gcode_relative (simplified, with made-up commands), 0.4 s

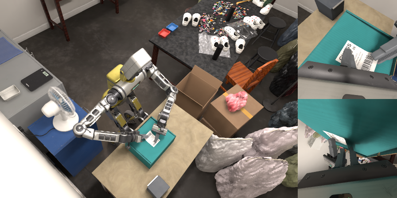R 389 -217 146, 42 73 -53, -82 6 -57, 14. L 468 -192 131, 18 -65 -74, -96 -27 0, 0. Base. Camera 673 -772 1576, -27 49 -83, 80 60 9

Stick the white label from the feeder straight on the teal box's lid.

T1 G91 G1 X-2.6 Y-5.5 Z3.2
